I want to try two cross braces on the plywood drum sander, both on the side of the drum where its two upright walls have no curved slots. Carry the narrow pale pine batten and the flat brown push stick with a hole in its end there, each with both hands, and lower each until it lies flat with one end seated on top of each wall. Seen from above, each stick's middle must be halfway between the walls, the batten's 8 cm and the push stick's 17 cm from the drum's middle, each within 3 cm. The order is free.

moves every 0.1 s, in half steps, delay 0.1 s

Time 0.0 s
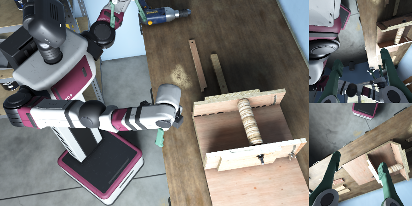C560 R501749366500600500559500581100e444713365 L466715459510592463598497519100e471706521

hold
L503498497498498501500
L517496489493490505500
L545490477487478511500
L580488463480462520500
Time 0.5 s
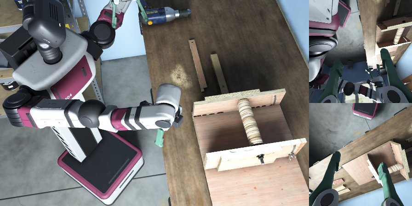C560 R501749366500600500559500581100e444713365 L471714456509591459596502527100e473707520

L618492455473444530500
L652508455467428538500
L685534464468412544500
L709572483472398551500
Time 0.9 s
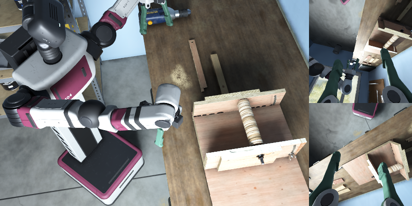C560 R501749366500600500559500581100e444713365 L502717447510583444565537566100e485715515

L717616514480388555500
L706662548487384556500
L678702585497382555500
L633728614508386550500
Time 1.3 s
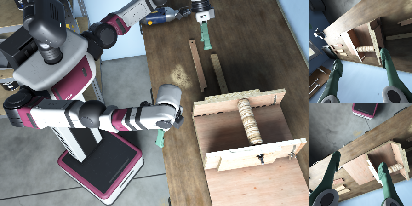C560 R501749366500600500559500581100e444713365 L546751456519584449475554580100e493735512

L582730631516398543500
L536712634521412537500
L503674621520430531500
L488626592519450521500
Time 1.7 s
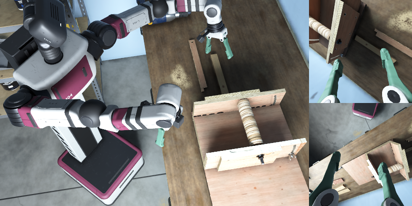C560 R501749367500600500559500581100e444713365 L557796484518595473418529549100e490752513

L485574555513470512500
L491530523
L498506505
hold
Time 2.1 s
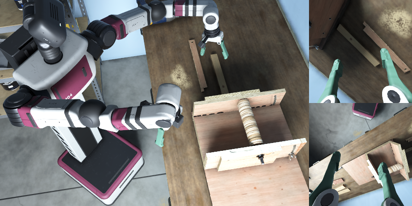C560 R501749366500600500559500581100e444713365 L555806491516597480410522539100e488755514

hold
R501512504503504501460 L503506503504494500460
R503528507507512502460 L507512506507488502460
R504554516511522502460 L514522510512480504460
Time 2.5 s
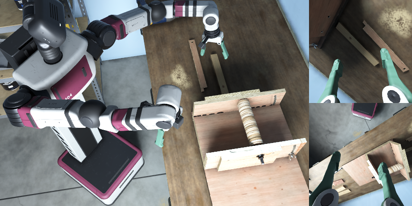C560 R501752367500600502563498578100e444715364 L555808492516597484409521535100e489756513

R505580519517532504500 L519530512519470506500
R503600525523540509500 L521536511526462507500
R497608531525546510465 L524536512530458506464
R491610533525550510500 L521530509531458503500
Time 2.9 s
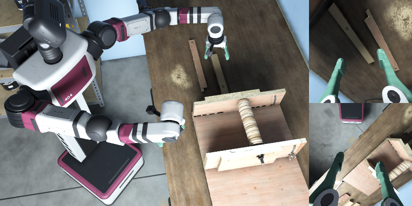C560 R502772373497598518583492555076e446736361 L560815495512599505401512512076e495760503

R487610533523552510500 L515522505530460501500
R483606530523554509500 L509514501525466499500
R483602530521554509500 L506506498521474499500
R483598528521552509500 L504502499516482498500
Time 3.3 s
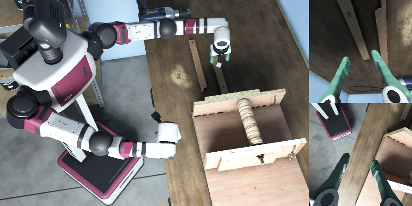C560 R499796380501594535598492516058e440762360 L563819495508596527401511488057e500761493

R485592527518550508500 L502500499510490498500
R488576524515544507500 L502500499504496500500
R488558519511534507500
R492540512508522505500
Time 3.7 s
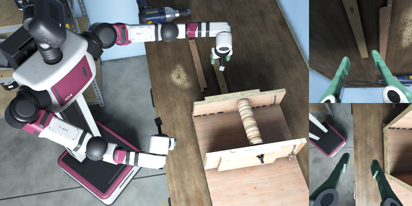C560 R496814385510589544598498482058e432778364 L563819495506595532402512484057e501761490

R494524507505514502500
R497510503
R500502500500502500500
R500500500
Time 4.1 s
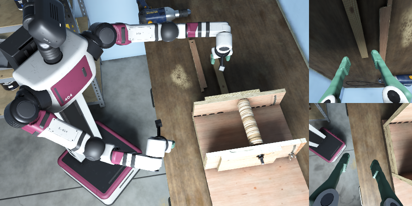C560 R495817386512588546597500476058e430781365 L563819495506595532402512484057e501761490

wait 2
R500508500e502508499 L498508501e499510503
R500524500e502524499 L498526501e499528503
R500540500e500538500 L500540500e500540500
R500548500e498544501 L502548499e499544498
